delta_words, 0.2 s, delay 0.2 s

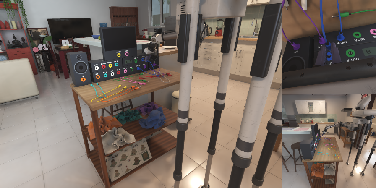R 40 282 1457, -32 85 43, -79 1 -61, 13. Base. Camera 1209, -2 39 92, 100 5 0

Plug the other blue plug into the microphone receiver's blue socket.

R left 4 down 3 away 5 cw 2 close 13 B500500500
